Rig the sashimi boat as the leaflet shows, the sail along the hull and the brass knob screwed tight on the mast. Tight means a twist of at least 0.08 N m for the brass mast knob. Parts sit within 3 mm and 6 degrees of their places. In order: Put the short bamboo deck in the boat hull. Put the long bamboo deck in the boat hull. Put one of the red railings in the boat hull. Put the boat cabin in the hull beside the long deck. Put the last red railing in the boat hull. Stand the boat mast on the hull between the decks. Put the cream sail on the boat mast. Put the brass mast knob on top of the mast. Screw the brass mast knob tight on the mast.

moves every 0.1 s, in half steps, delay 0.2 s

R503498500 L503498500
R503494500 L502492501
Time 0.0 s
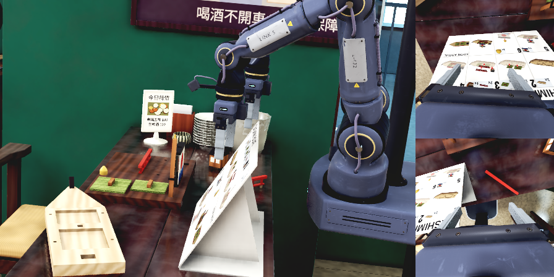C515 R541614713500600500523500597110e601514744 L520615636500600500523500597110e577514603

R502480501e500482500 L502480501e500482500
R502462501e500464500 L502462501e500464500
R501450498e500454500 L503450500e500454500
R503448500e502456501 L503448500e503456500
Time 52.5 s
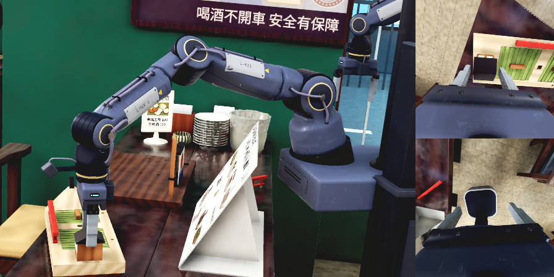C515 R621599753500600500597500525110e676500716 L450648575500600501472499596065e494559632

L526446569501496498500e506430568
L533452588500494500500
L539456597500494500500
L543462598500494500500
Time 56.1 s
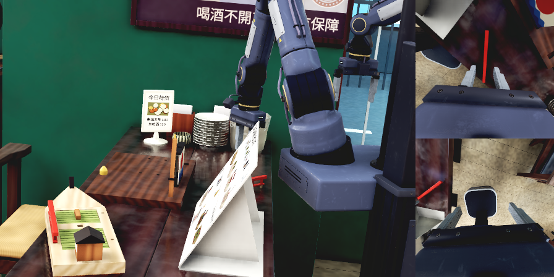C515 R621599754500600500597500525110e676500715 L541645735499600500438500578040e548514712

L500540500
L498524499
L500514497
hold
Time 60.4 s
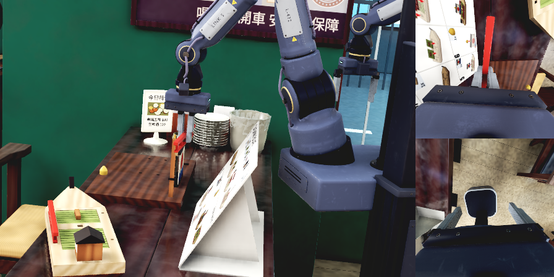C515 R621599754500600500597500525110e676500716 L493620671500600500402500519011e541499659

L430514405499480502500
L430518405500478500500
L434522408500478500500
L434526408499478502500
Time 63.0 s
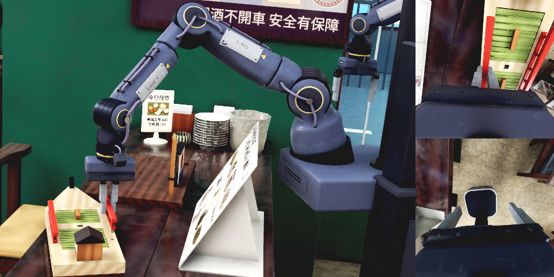C515 R621599754500600500597500525110e676500716 L454652618500600499404500473011e494543664

L501508498
L501510498
L503510500
L503510500
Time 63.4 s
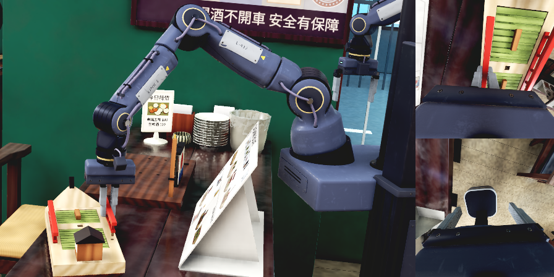C515 R621599754500600500597500525110e676500716 L454654618500600500404500473011e493545664

L501510498
L501510498
L501508498
L501508498
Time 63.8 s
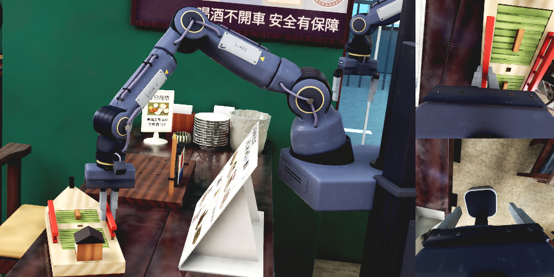C515 R621599754500600500597500525110e676500716 L454657618500600500404500473011e492547663

L501508498
L503506500
hold
L503500500500500500516
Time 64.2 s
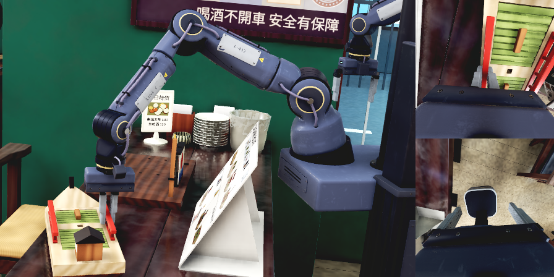C515 R621599754500600500597500525110e676500716 L454658618500600500404500473011e492548663

hold
hold
hold
L501498498
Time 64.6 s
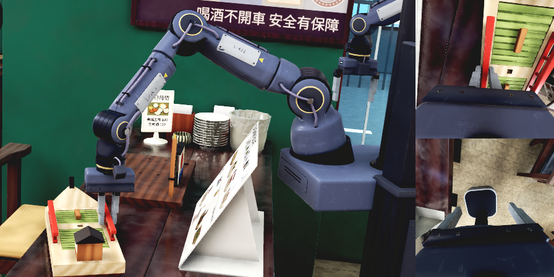C515 R621599754500600500597500525110e676500716 L454659618500600500404500473025e492548663

hold
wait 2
L503476500
L503454500500500500513
L505436509
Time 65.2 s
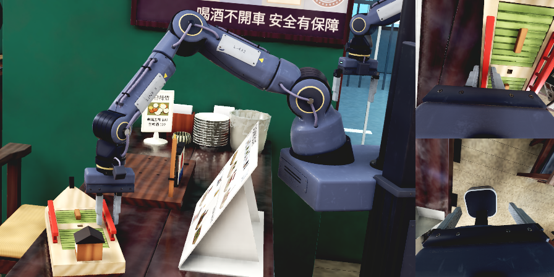C515 R621599754500600500597500525110e676500716 L454657618500600500404500473027e492547663

L512432526502504501500
L523430550500508500500
L533436572500510500500
L539440587500512500500
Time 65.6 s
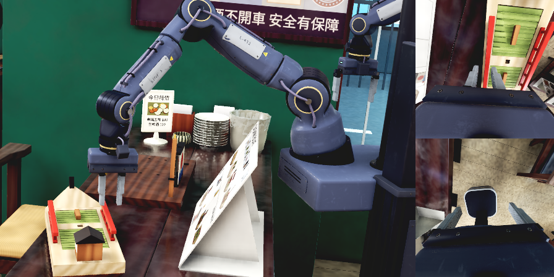C515 R621599754500600500597500525110e676500716 L455646622499600500403499474037e496539666

L542446593500514500500
L544450594501514498500
L543452596501514498500
L543454596501514498500
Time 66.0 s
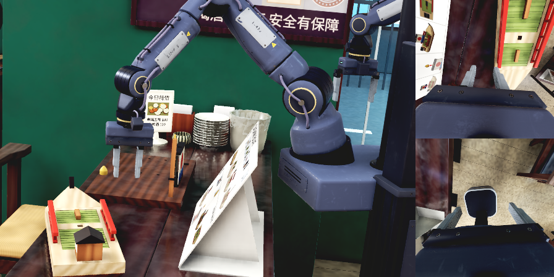C515 R621599754500600500597500525110e676500716 L464633642499600500401499484040e511520676

L543456596500512500500
L544456594500512500500
L544456597501514498500
L546458598501514498500
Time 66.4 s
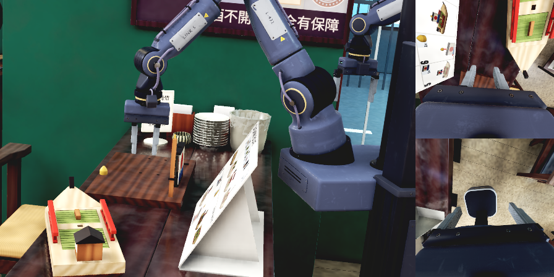C515 R621599754500600500597500525110e676500716 L472623662499600500400499493040e526509679

L544462597501512498500
L546464601500514500500e551476504
L544470600500514500500e544484510
L541482591500512500500
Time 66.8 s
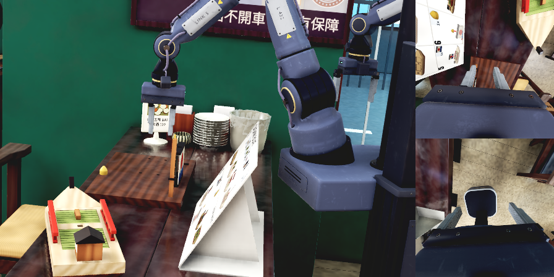C515 R621599754500600500597500525110e676500716 L480616680499600501400499502040e535504678

L535498571501508498500
L522512545501506498500
L510520522
L503518505
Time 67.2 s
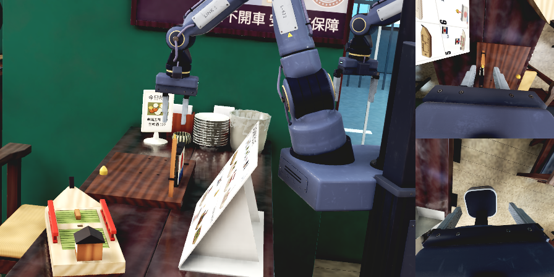C515 R621599754500600500597500525110e676500716 L487614698500600500400500509040e542501682

L503512500
hold
hold
hold
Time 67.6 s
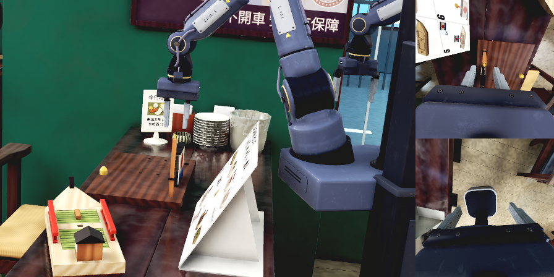C515 R621599754500600500597500525110e676500716 L488618699500600501401500510040e541503685

L501512498
L501526498
L501538498498500499500
L503544500
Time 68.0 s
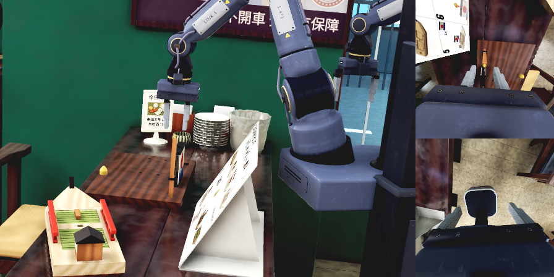C515 R621599754500600500597500525110e676500716 L488620699500600501401500510040e541503686

L503548500
L503546497
L503538497
L501526498502500501460
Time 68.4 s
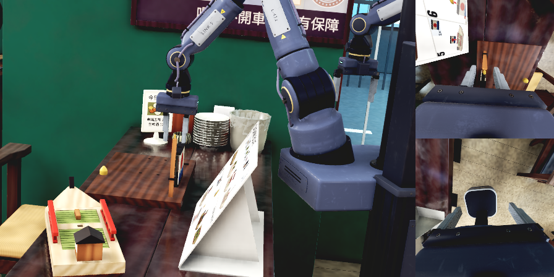C515 R621599754500600500597500525110e676500716 L488629700501600500401501510040e536508692

L501516498
L501508498
hold
hold
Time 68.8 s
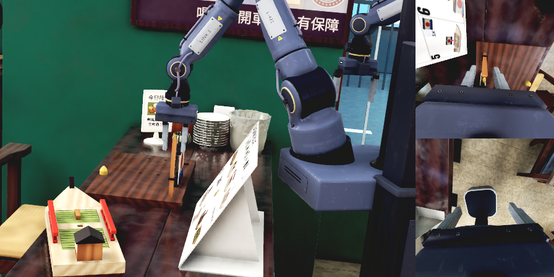C515 R621599754500600500597500525110e676500716 L488635699500600500401500510040e532511695

hold
hold
hold
hold
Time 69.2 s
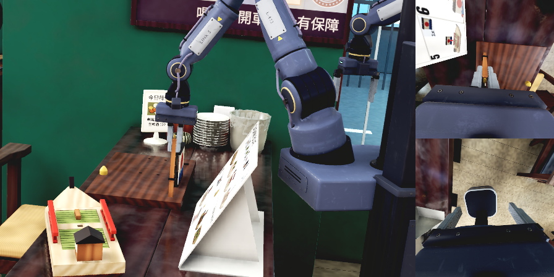C515 R621599754500600500597500525110e676500716 L488635699500600500401500510011e532511695

L501480498
L501460496
L496444489500504500500
L491438477500510500500
L474434453500522500500
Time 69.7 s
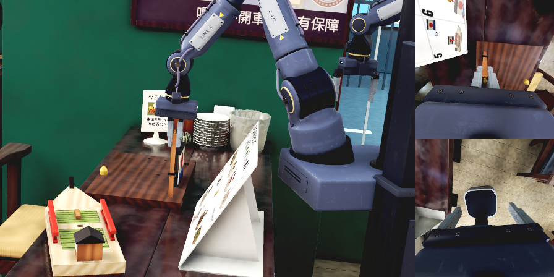C515 R621599754500600500597500525110e676500716 L488630699500600500401500511011e534509693

L460436430500532500500
L451446415498536499500
L449454411498536499500
L448460407499536502500
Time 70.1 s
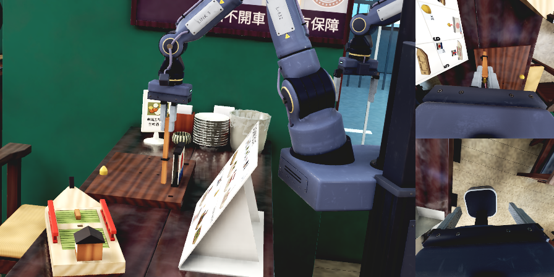C515 R621599754500600500597500525110e676500716 L480615686500600501405500531011e537503678

L446464403499538502500
L446470403500538500500
L444474401500538500500
L446480403500538500500
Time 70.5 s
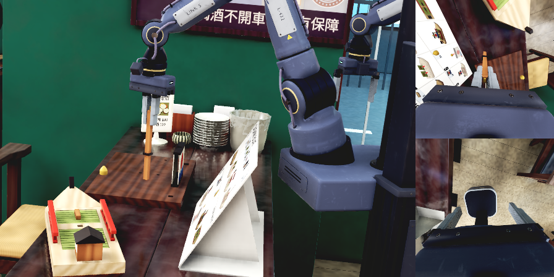C515 R621599754500600500597500525110e676500716 L470609669500600500415500552011e534503673

L444482399500540500500
L444486401500538500500
L446490400500538503500
L446496400500538503500
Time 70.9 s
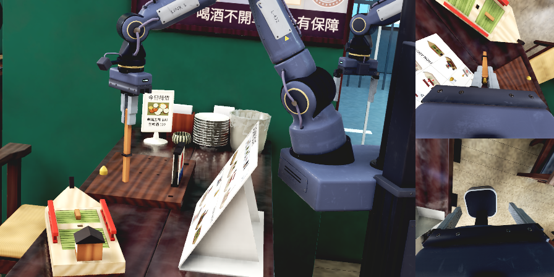C515 R621599754500600500597500525110e676500716 L457605646501600500435501576011e521511671

L444502399500538503500
L444514401500538500500
L449524408500536500500
L462540427499528502500
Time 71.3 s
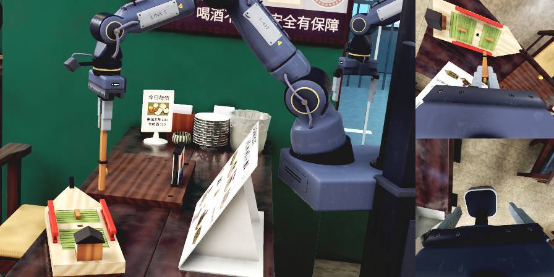C515 R621599754500600500597500525110e676500716 L445606626501600501458500591011e508522664

L476548451500520503500
L488544477
L498532493
L503522500
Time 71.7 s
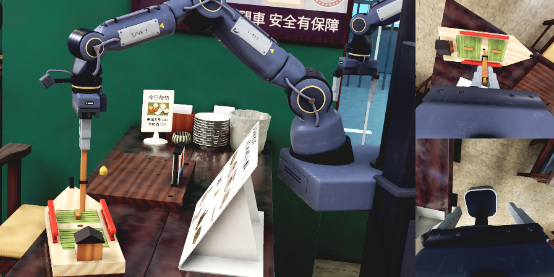C515 R621599754500600500597500525110e676500716 L438615614501600501472499596011e500533657

L503512500
hold
L503500500
hold
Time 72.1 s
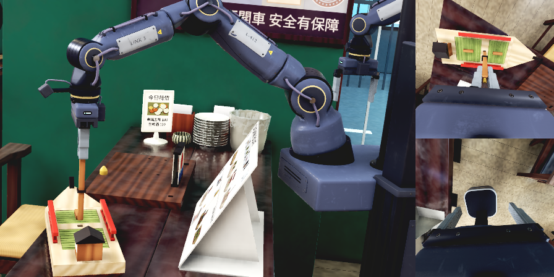C515 R621599754500600500597500525110e676500716 L439618614500600501472499596011e499534657

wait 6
L501502498500502500500
L503506497
L503508497498502499500
L503508500
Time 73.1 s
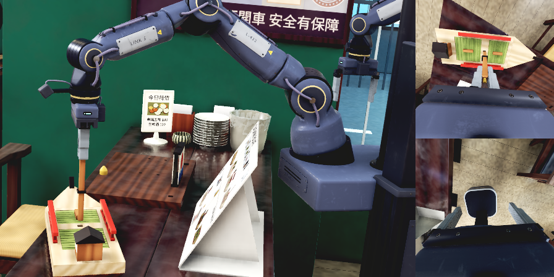C515 R621599754500600500597500525110e676500716 L439618615500600501472499596011e499534657

L503508500
L501510498
L501510498
L501508498
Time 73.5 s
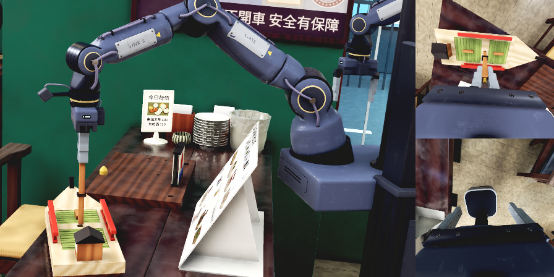C515 R621599754500600500597500525110e676500716 L439621614501600500473500596011e498536657

L503508500
L504508498
L503510500
L503510500
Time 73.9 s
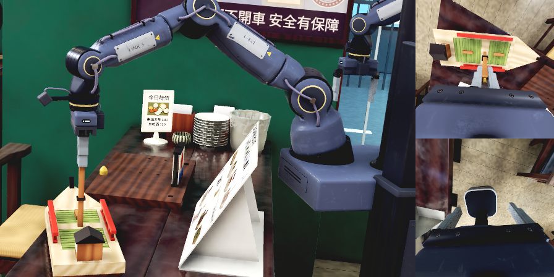C515 R621599754500600500597500525110e676500716 L438623614501600500473500596011e497536657

L503510500
L503508500
L501508498
L501508498
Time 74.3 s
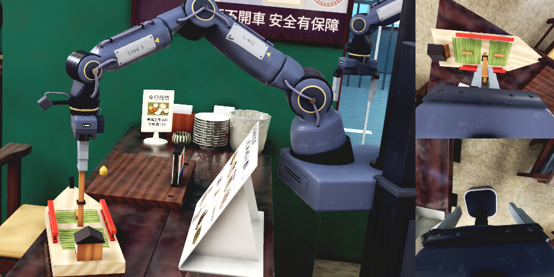C515 R621599754500600500597500525110e676500716 L439626614501600500473500596011e497537657

L503506500500500500516
hold
hold
hold
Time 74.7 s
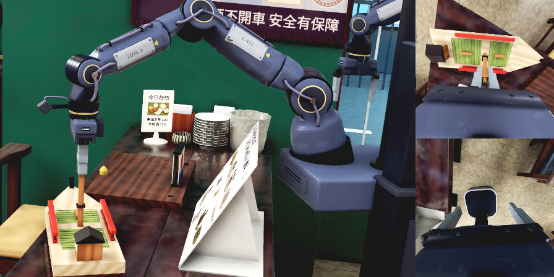C515 R621599754500600500597500525110e676500716 L438627614501600500473500596011e496538657

hold
hold
hold
hold
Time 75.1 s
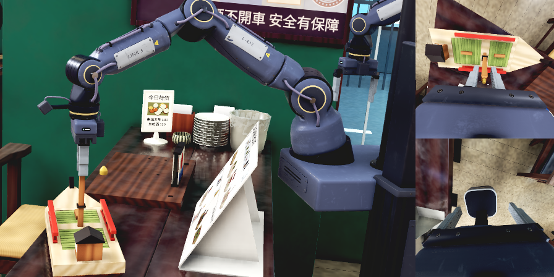C515 R621599754500600500597500525110e676500716 L439627615501600500473500596027e496538657

hold
hold
hold
L503476497
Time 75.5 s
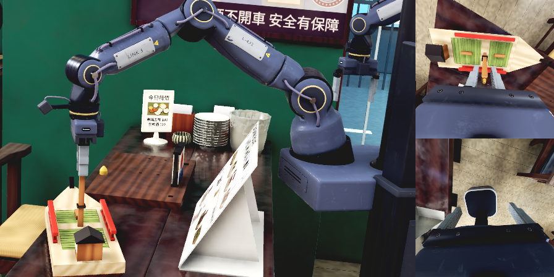C515 R621599754500600500597500525110e676500716 L439627615501600500473500596027e496538657

L503452497
L501432498
L505430504500502500523
L510436519502508501500
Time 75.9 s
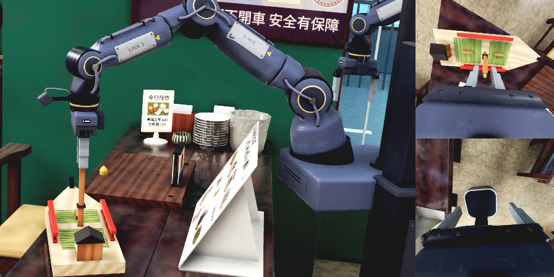C515 R621599754500600500597500525110e676500716 L439619614501600500473500596027e499535657

L519446539502516501500
L530462561500526500500e537450536
L538474579500536500500e546446541
L542486584500540500500
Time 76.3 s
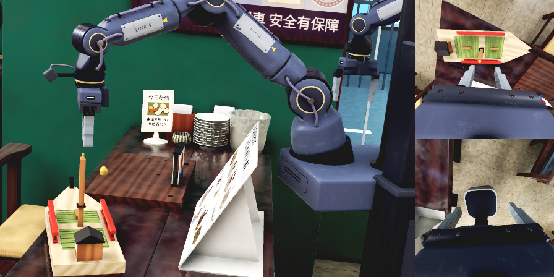C515 R621599754500600500597500525110e676500716 L441609620500600500481500598050e503528659

L542490584500540500500
L542494587500540500500
L542498587501540498500
L542502587501540498500
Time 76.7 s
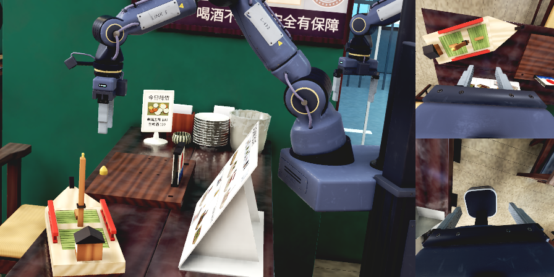C515 R621599754500600500597500525110e676500716 L449606638500600500509500600050e513517666

L540504586500540500500
L542506590500540500500
L542506584500540500500
L542508587501540498500
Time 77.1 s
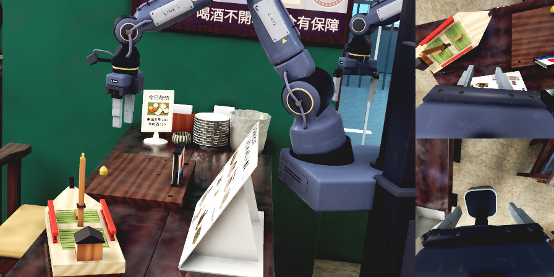C515 R621599754500600500597500525110e676500716 L458607659500600500541500591050e524508668

L542510587501540498500
L540512586500540500500
L542514584500540500500
L542516584502540501500
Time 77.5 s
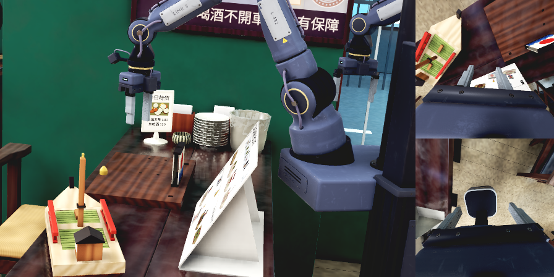C515 R621599754500600500597500525110e676500716 L465610675501600500562500578050e528506668

L542518584500540500500
L542518584500540500500
L540520583501538498500
L540522586503540500500
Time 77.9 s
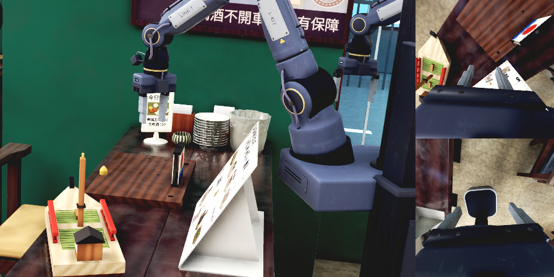C515 R621599754500600500597500525110e676500716 L473613693500600499582500557050e530505671

L539526585502540501500
L539526582500540500500
L541530581500540500500
L538534579500540500500
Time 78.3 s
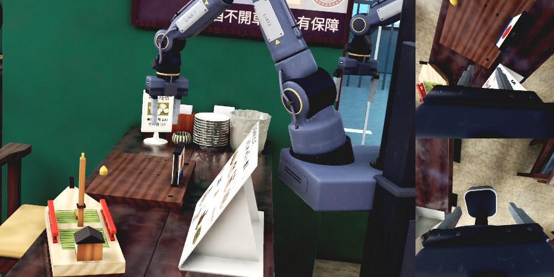C515 R621599754500600500597500525110e676500716 L482619713500600499596500528050e528508679

L537540575502538501500
L532544568503536500500
L529546556501532498500
L517540535500520500500
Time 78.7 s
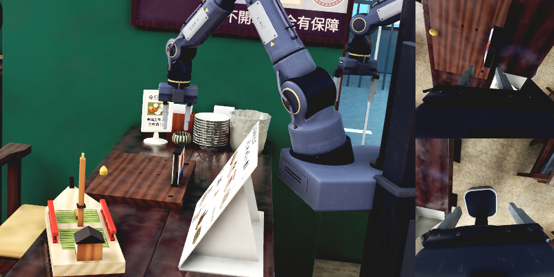C515 R621599754500600500597500525110e676500715 L488627727500600500600500503050e527511687

L510530516
L505520504502502501500
L503512500
L501504498
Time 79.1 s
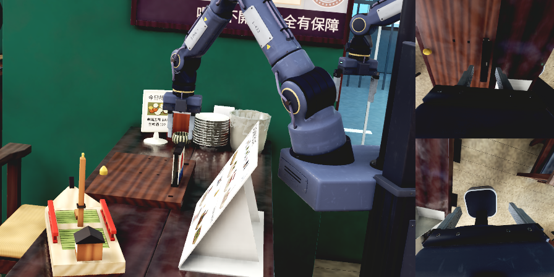C515 R621599754500600500597500525110e676500715 L491635734500600499600500491050e524516694

L501500498
hold
hold
hold
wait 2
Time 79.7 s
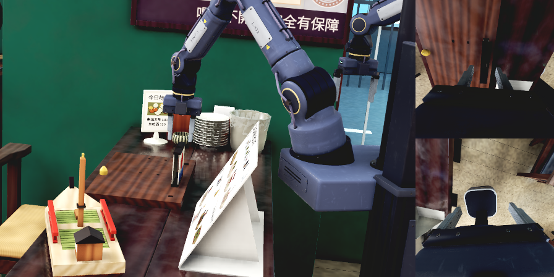C515 R621599754500600500597500525110e676500715 L491636734500600500600500490050e523517695

L503498497
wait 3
L501510498
L503524500
L503532500
L500532500
L501528498
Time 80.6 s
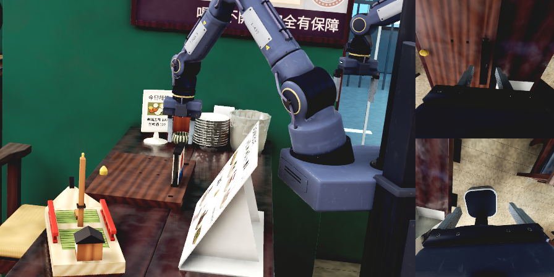C515 R621599754500600500597500525110e676500715 L492639734500600500600500490050e523518696

L501522498500500500460
L501514498500500500460
L501508498502500501460
L501502498502500501460
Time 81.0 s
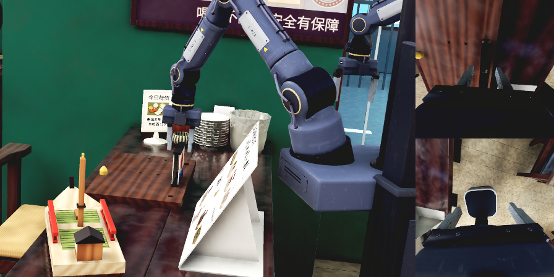C515 R621599754500600500597500525110e676500715 L491645734501600500600499490048e520522700

hold
hold
hold
hold
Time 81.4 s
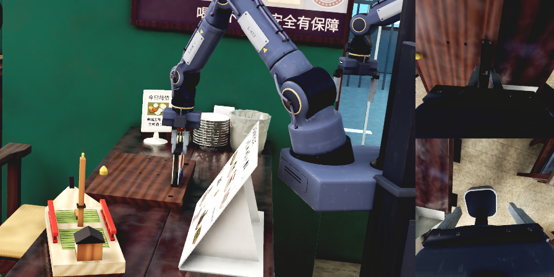C515 R621599754500600500597500525110e676500715 L491646734500600500600500491022e520523700

hold
L501480498
L501460498
L501446498
L501446493
L492442475500498500500
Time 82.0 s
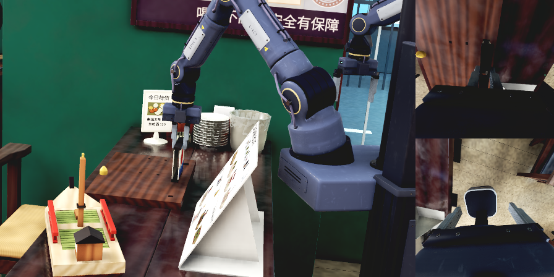C515 R621599754500600500597500525110e676500715 L491640734500600500600500490022e522519697

L482438453500496500500
L471438429500492500500
L464442412498492499500
L460446407498492499500
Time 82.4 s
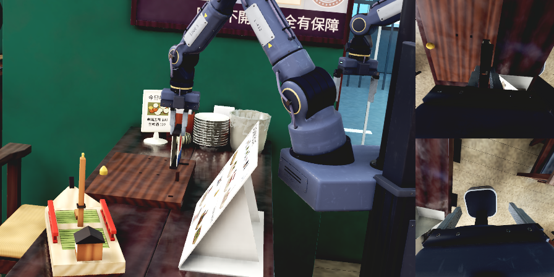C515 R621599754500600500597500525110e676500715 L488627725500600500600500493022e525512686

L459448406500490500500
L459450406500490500500
L460452404500492500500
L460454404500492500500
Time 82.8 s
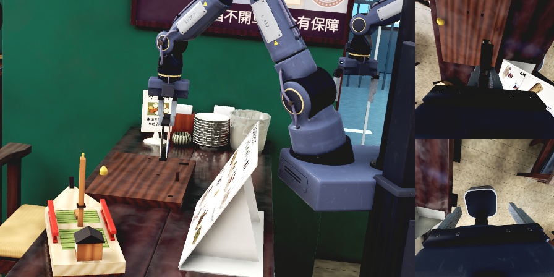C515 R621599754500600500597500525110e676500715 L480618708500600500600500499022e527507676

L460454404500490500500
L460454404499490502500
L460456404499492502500
L459456403500492500500
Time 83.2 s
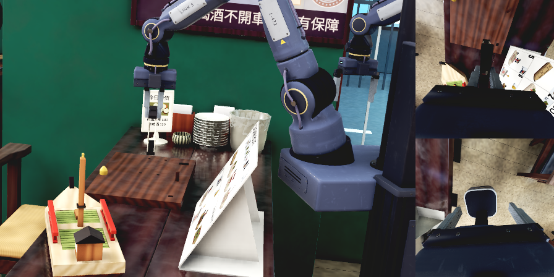C515 R621599754500600500597500525110e676500716 L471608688500600501600499506022e531504667

L459456406500492500500
L460456404500492500500
L460458401500490500500
L458458400500490500500
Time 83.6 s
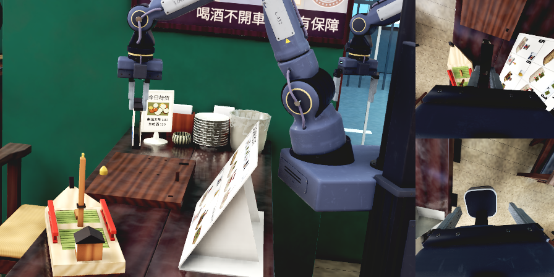C515 R621599754500600500597500525110e676500716 L461598666500600501599500512022e531504662

L459460403499492502500
L458460400499492502500
L458460400500490500500
L458462400500490500500
